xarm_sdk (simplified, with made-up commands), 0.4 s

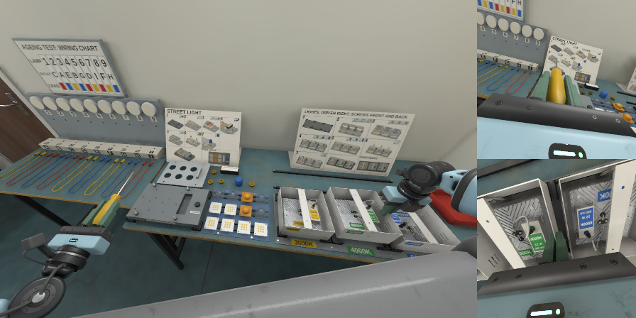R 341 -595 95, 0 0 -100, -26 -97 0, 2. L 420 330 222, 98 -19 0, -19 -98 0, 27. Base. Head -8 42. Camera 113 -12 637, 74 -10 -67, -14 -99 0
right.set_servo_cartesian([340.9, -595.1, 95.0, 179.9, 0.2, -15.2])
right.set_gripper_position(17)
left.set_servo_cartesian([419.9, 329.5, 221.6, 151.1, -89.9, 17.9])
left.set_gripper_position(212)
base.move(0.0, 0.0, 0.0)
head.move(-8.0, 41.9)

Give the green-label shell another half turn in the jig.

right.set_servo_cartesian([337.5, -591.4, 90.1, 181.0, -0.3, -15.2])
right.set_gripper_position(1)
left.set_servo_cartesian([419.6, 329.7, 221.7, 133.1, -89.9, 35.8])
left.set_gripper_position(3)
base.move(0.0, -0.1, 0.0)
head.move(-8.1, 41.8)
